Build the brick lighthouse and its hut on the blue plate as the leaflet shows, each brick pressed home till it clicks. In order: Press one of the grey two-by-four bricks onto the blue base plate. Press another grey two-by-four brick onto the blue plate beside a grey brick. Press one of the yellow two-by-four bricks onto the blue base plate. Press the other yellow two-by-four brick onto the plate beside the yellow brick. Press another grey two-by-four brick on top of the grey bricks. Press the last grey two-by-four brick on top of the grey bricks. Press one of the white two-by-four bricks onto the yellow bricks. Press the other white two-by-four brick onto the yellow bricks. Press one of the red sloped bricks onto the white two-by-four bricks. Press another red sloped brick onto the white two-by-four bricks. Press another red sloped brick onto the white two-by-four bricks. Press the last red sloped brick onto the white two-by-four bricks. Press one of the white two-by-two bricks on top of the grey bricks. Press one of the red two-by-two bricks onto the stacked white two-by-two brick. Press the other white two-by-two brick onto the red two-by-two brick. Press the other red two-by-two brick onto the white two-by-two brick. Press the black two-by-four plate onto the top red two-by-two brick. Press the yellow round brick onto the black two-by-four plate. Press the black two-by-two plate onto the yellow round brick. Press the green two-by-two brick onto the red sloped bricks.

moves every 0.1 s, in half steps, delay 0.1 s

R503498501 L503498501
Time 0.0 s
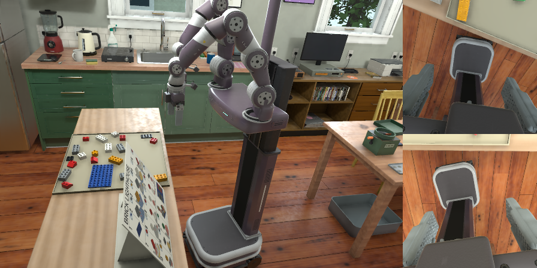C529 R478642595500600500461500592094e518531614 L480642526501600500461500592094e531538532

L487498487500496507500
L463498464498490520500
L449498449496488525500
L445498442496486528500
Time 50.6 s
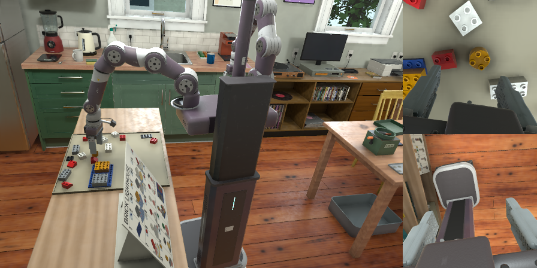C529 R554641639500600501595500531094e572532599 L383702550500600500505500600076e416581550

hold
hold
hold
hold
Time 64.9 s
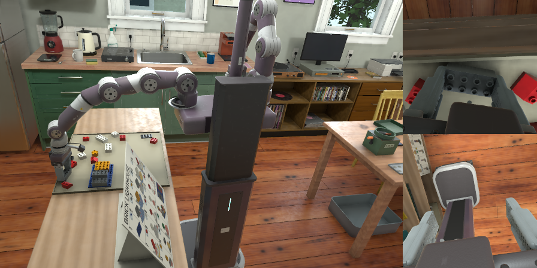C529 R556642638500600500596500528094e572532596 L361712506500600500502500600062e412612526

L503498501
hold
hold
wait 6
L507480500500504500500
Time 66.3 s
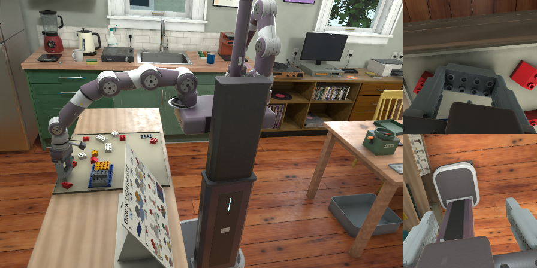C529 R556642638500600500596500528094e572532596 L363707505500600500510500600062e413604526

L540466493499538498500
L541470490499538498500
L542474489499540498500
L542476489500540500500
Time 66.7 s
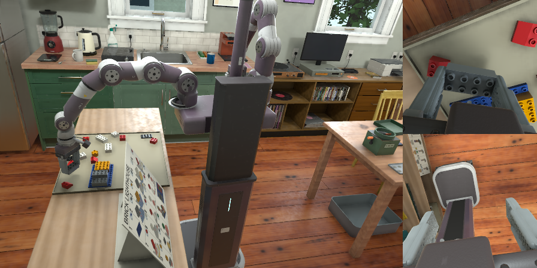C529 R556642638500600500596500528094e572532596 L371700503499600500537501593062e416592524

L543476491500538500500
L545478490501538497500
L545478490499538498500
L547482489499540498500
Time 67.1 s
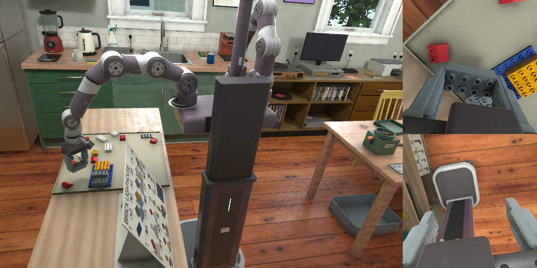C529 R556642638500600500596500528094e572532596 L380695501499600500562500579062e420583521

L547484489499538498500
L547486489500538500500
L548488488500540500500
Re500502500 L549494489499540498500e513480483
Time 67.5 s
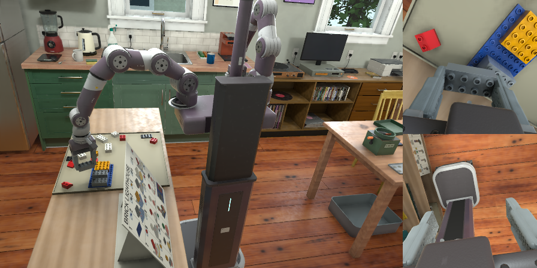C529 R556642638500600500596500528094e572532596 L390692499499600500582501558062e424577519

L547502489499538498500
L543512491500536500500
L539520491500534500500
L526526494499524498500
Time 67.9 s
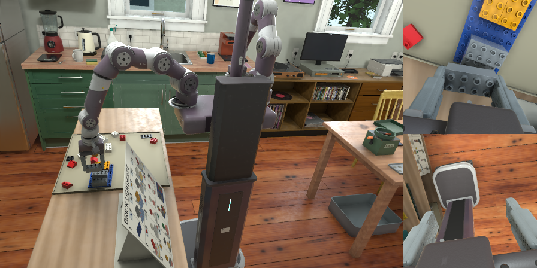C529 R556642638500600500596500528094e572532596 L399693496499600500595500532062e428574515

L514528496499514498500
L507518500500506500500
hold
hold
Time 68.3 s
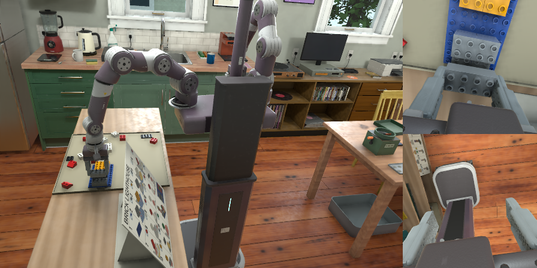C529 R556642638500600500596500528094e572532596 L403698495500600500598500520062e428577513

hold
L502506503
L502514503498502501500
L500518504
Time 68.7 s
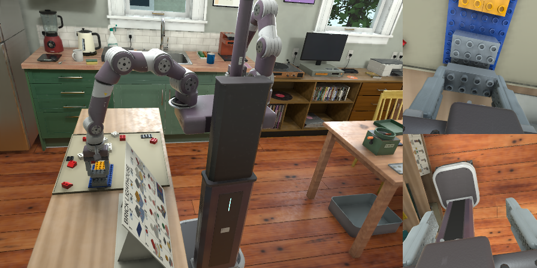C529 R556642638500600500596500528094e572532596 L403698495500600500598500520062e427578513

L500520504
L502518503
L502514503
L501508502
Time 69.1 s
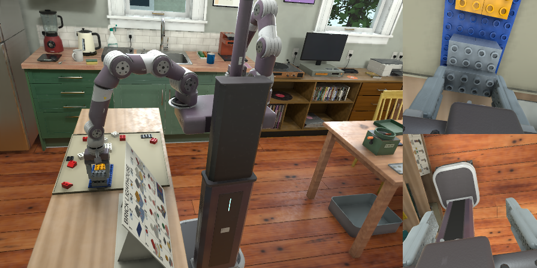C529 R556642638500600500596500528094e572532596 L403703496500600500598500519062e426581513

L501506502
hold
L502500503
hold
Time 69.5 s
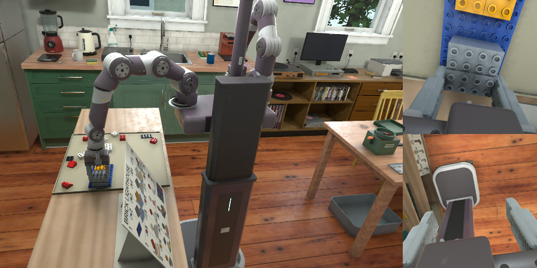C529 R556642638500600500596500528094e572532596 L403705496500600500598500519062e426583513

L499500503
L501506502
L501512502
L501516502
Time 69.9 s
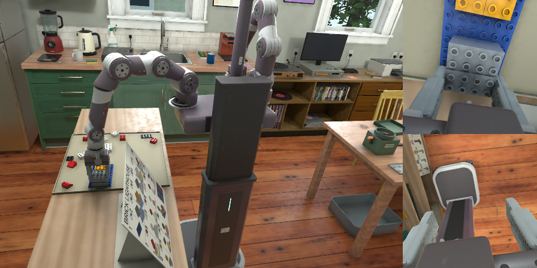C529 R556642638500600500596500528094e572532596 L403705496500600500598500519062e426583513

L501522502
L501524502
L501524502
hold
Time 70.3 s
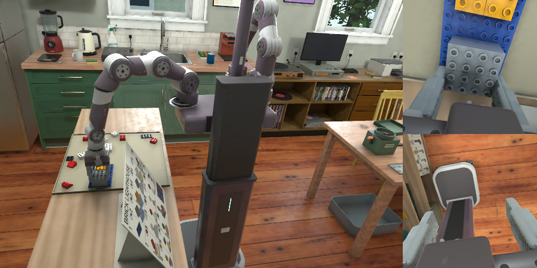C529 R557642638500600500596500528094e572532596 L403706496500600500598500519062e425584512

hold
L501524502500500500500
hold
hold
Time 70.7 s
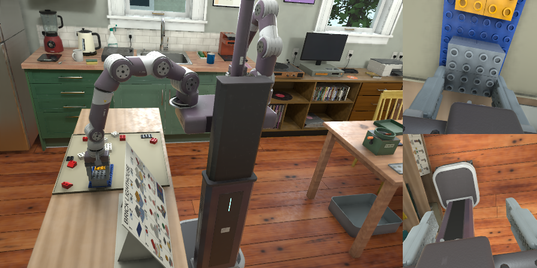C529 R557642638500600500596500528094e572532596 L403706496500600500598500519062e425585512

L501510502
L501500502500500500514
L501498502
hold
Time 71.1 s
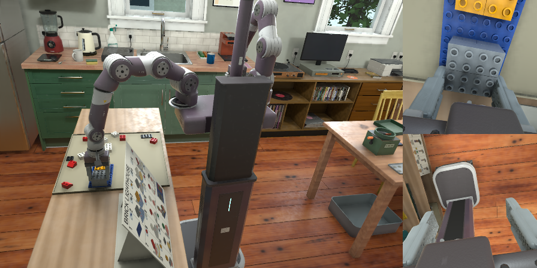C529 R556642638500600500596500528094e572532596 L403706496500600501598500519075e426584512

L503494501498500501500
L504492502
L501480506
L498464517
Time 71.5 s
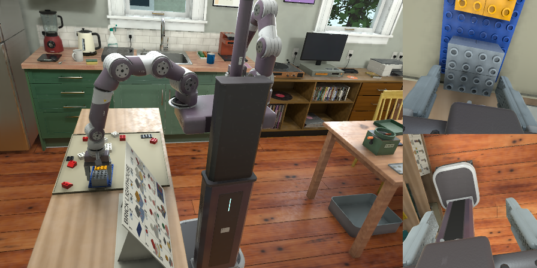C529 R556641638500600500596500528094e572532596 L403705496500600500598500519076e426583512

L495454547500498500500
L492456577
L489466599500496500500
L488478609
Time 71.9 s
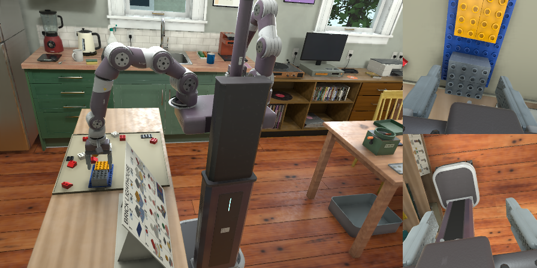C529 R556641638500600500596500528094e572532596 L401696507500600500598501520076e425575519

L485488613502496499500
L485496613502496499470
L485502613502496499500
L487506612503496501500
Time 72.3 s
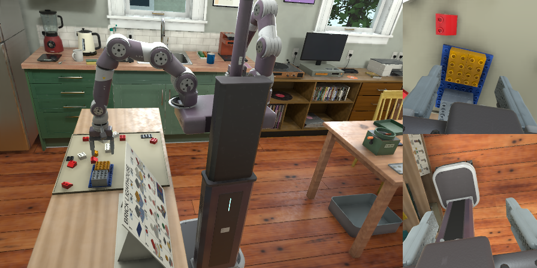C529 R556642638500600500596500528094e572532596 L398694531500600499597500523059e421571536

L486510615
L487516612503496501500
L486526603
L489532595
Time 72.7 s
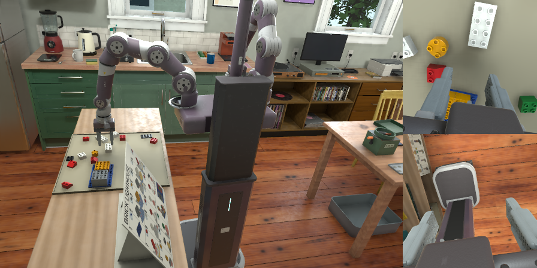C529 R556642638500600500596500528094e572532596 L395697554500600499597500526046e418573553

L493534567501498502500
L496532537
L500520516
L503506505502500499500
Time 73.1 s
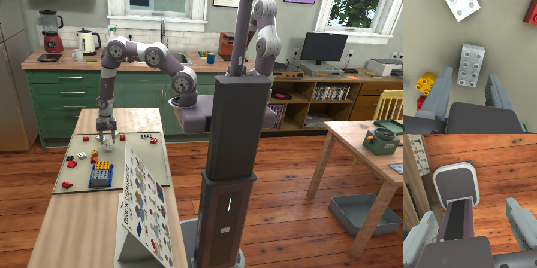C529 R556642638500600500596500528094e572532596 L393704566500600499596501527046e416580564

hold
hold
hold
hold
